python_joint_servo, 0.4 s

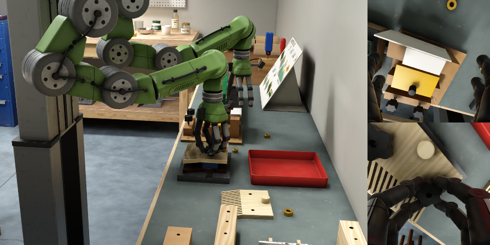R joints -39 -38 96 43 135 126 -144, 366 32 88, 0 0 -100, 75 -66 0, 12, tips 19 -13 146, 18 14 146, -18 14 146, -18 -14 146. L joints 30 -16 83 47 60 -148 139, 443 407 144, 0 0 -100, 32 -95 0, 126, tips 18 74 147, 18 -74 147, -18 -74 147, -18 74 147. Torso joints 781. Base. Camera 444 -1295 620, -11 94 -32, 99 12 1
right.servo_j([-0.677, -0.661, 1.679, 0.748, 2.362, 2.204, -2.519])
right.gripper.move(0.012)
right.move_thumb(0.019, -0.013, 0.146)
right.move_index(0.018, 0.014, 0.146)
right.move_middle(-0.018, 0.014, 0.146)
right.move_ring(-0.018, -0.014, 0.146)
left.servo_j([0.522, -0.285, 1.440, 0.816, 1.049, -2.583, 2.426])
left.gripper.move(0.126)
left.move_thumb(0.018, 0.074, 0.147)
left.move_index(0.018, -0.074, 0.147)
left.move_middle(-0.018, -0.074, 0.147)
left.move_ring(-0.018, 0.074, 0.147)
torso.move(0.781)
base.move(0.000, 0.000, 0.000)

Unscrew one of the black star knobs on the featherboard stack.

right.servo_j([-0.678, -0.658, 1.681, 0.743, 2.359, 2.207, -2.808])
right.gripper.move(0.000)
right.move_thumb(0.018, -0.010, 0.145)
right.move_index(0.019, 0.012, 0.145)
right.move_middle(-0.017, 0.012, 0.145)
right.move_ring(-0.017, -0.009, 0.144)
left.servo_j([0.522, -0.284, 1.439, 0.816, 1.048, -2.582, 2.425])
